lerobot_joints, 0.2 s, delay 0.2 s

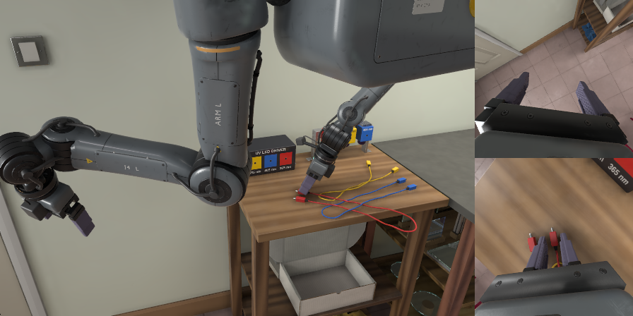R joints 55 39 -119 80 -11 -15 -100, 435 -210 27, 29 26 -92, 67 -74 0, 27. L joints 9 -8 53 105 51 -106 27, 335 483 203, 37 -20 -91, -75 -64 -16, 94. Torso joints 625. Base. Camera -403 440 663, 80 -39 -45, -45 -89 -2
{"right_j1.pos": 55.2, "right_j2.pos": 39.1, "right_j3.pos": -118.5, "right_j4.pos": 80.0, "right_j5.pos": -11.3, "right_j6.pos": -15.4, "right_j7.pos": -100.3, "right_grip.pos": 29, "left_j1.pos": 9.0, "left_j2.pos": -8.4, "left_j3.pos": 52.9, "left_j4.pos": 105.2, "left_j5.pos": 50.8, "left_j6.pos": -106.1, "left_j7.pos": 26.6, "left_grip.pos": 100, "t1.pos": 625.2, "forward.pos": 0.0, "left.pos": 0.0, "turn_left.pos": 0.0}

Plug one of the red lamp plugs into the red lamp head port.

{"right_j1.pos": 54.4, "right_j2.pos": 37.8, "right_j3.pos": -118.4, "right_j4.pos": 77.7, "right_j5.pos": -10.8, "right_j6.pos": -14.7, "right_j7.pos": -100.3, "right_grip.pos": 0, "left_j1.pos": 9.0, "left_j2.pos": -8.4, "left_j3.pos": 52.9, "left_j4.pos": 105.2, "left_j5.pos": 50.8, "left_j6.pos": -106.1, "left_j7.pos": 26.5, "left_grip.pos": 100, "t1.pos": 625.2, "forward.pos": 0.0, "left.pos": -0.1, "turn_left.pos": 0.0}
